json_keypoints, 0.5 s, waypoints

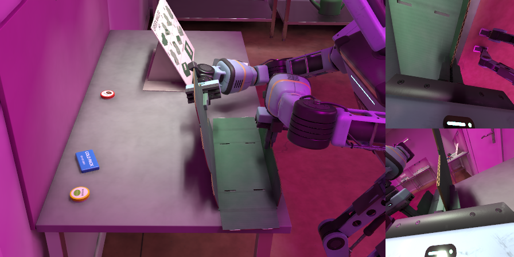R 594 -147 154, 10 99 0, 97 -10 -23, 3. L 398 -55 63, 11 -4 -99, -99 6 -11, 3. Base. Camera 742 1122 888, -8 -84 -54, -100 8 2
{"right": {"points": [581.6, -266.7, 153.5, 583.0, -146.2, 156.2, 605.0, -148.5, 151.1]}, "left": {"points": [384.8, -50.4, 182.0, 386.3, -54.1, 61.5, 408.9, -55.5, 64.0]}, "base": [0.0, 0.0, 0.000]}

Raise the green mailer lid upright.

{"right": {"points": [549.3, -265.1, 145.0, 549.8, -144.7, 144.5, 569.8, -146.5, 144.3]}, "left": {"points": [395.5, -55.6, 169.7, 382.9, -55.0, 47.8, 432.3, -58.4, 52.8]}}
